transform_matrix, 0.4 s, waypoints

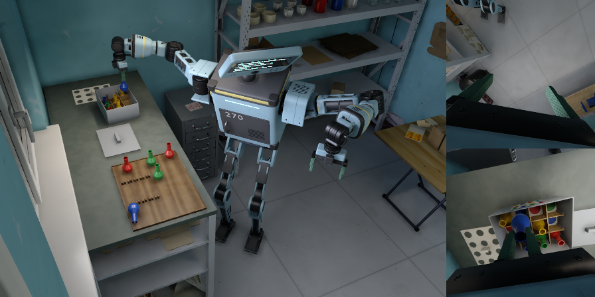R -18 -792 195, 0 0 -100, 64 77 0, 21. L 378 456 262, 0 0 -100, 0 100 0, 110. Base. Camera 1674 485 1376, -72 -27 -64, -38 93 3
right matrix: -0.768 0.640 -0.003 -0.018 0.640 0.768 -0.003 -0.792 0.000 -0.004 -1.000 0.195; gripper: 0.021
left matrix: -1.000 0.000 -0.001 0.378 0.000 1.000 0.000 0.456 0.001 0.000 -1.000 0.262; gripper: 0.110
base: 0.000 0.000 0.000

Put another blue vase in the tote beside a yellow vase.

right matrix: -0.767 0.642 -0.005 -0.016 0.642 0.767 -0.003 -0.791 0.002 -0.006 -1.000 0.139; gripper: 0.000
left matrix: -1.000 0.000 0.000 0.378 0.000 1.000 0.000 0.456 0.000 0.000 -1.000 0.263
